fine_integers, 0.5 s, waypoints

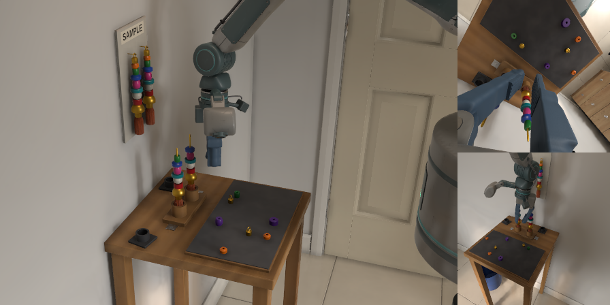R 638 135 952, -7 12 -99, -60 79 14, 19. Base. Camera -44 1178 1609, 47 -76 -45, -85 -53 1
63827,13544,95151,9972,-29407,-2105,1907,0,0,0

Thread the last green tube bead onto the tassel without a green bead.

61939,4868,85332,17137,-25432,-1817,1907,-12,4,0
